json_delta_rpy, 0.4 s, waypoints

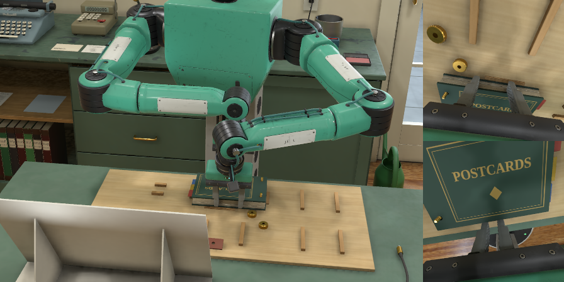R 420 135 41, -6 -3 -100, 18 -98 2, 15. L 563 163 36, -24 -5 -97, 19 -98 1, 50. Base. Camera 1910 500 915, -86 -24 -45, -28 96 2

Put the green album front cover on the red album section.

{"right": {"position": {"x": 4.0, "y": 2.4, "z": 0.8}, "rotation": {"roll": -0.3, "pitch": -0.8, "yaw": 0.1}}, "left": {"position": {"x": -3.3, "y": -0.2, "z": -0.4}, "rotation": {"roll": -0.2, "pitch": 0.7, "yaw": 0.0}}, "base": {"forward": 0.1, "left": -0.1, "turn_left": 0.0}}
